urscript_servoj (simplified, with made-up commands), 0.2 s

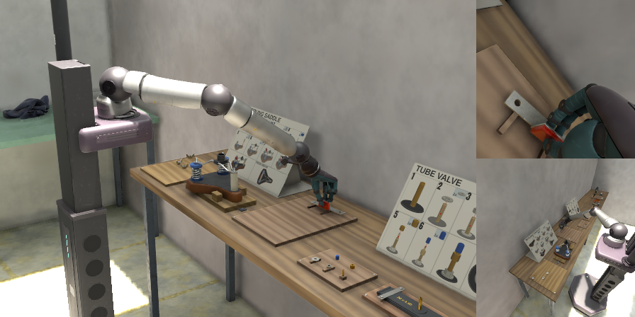R joints 51 95 42 45 -36 17 -45, 669 -364 35, 3 -20 -98, 99 14 0, 5, tips 15 36 124, 23 56 125, 6 56 125, -10 40 62, -21 39 56. Torso joints 892. Base. Camera -670 -1841 867, 52 79 -32, 83 -55 -1
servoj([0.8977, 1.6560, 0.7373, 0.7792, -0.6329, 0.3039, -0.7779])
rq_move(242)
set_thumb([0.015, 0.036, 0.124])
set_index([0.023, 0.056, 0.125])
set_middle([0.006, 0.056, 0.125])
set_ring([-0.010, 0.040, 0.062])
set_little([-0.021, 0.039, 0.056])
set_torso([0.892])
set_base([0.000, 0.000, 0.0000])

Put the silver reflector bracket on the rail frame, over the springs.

servoj([0.8905, 1.5872, 0.6690, 0.8593, -0.6230, 0.2633, -0.6847])
rq_move(255)
set_thumb([0.017, 0.053, 0.118])
set_index([0.022, 0.048, 0.123])
set_middle([0.006, 0.048, 0.122])
set_ring([-0.010, 0.040, 0.059])
set_little([-0.020, 0.040, 0.054])
set_base([0.000, 0.000, 0.0001])
